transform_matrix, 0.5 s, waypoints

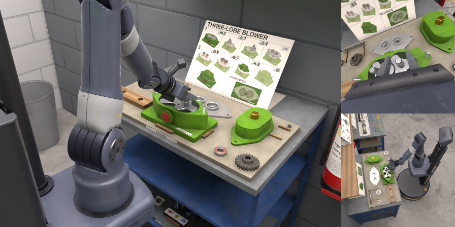R 492 97 136, 80 -2 -60, -1 -100 1, 43. Base. Camera -256 -579 685, 59 61 -53, 72 -70 0
matrix: 0.605 -0.013 0.796 0.492 0.002 -1.000 -0.017 0.097 0.796 0.012 -0.605 0.136; gripper: 0.043
base: 0.000 0.000 0.000

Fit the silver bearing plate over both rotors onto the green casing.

matrix: 0.716 -0.033 0.697 0.548 -0.017 -0.999 -0.030 0.097 0.698 0.010 -0.717 0.136; gripper: 0.058
